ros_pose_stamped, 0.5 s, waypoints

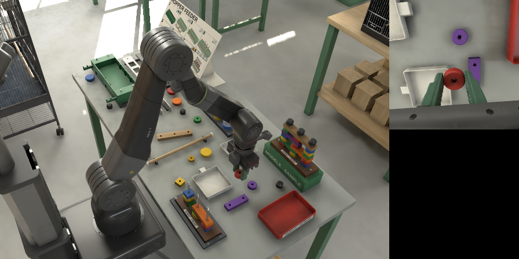R 477 -81 99, 0 0 -100, 2 -100 0, 33. Base. Camera -89 -707 1143, 37 60 -71, 86 -51 1
pose: {position: {x: 0.4767, y: -0.0811, z: 0.0995}, orientation: {x: -1.000, y: -0.012, z: -0.001, w: 0.001}}
gripper: {position: 0.0327}
base: {forward: 0.0000, left: 0.0000, turn_left: 0.000}

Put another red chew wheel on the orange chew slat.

pose: {position: {x: 0.3163, y: -0.1084, z: 0.1594}, orientation: {x: -1.000, y: -0.012, z: 0.001, w: 0.000}}
gripper: {position: 0.0004}
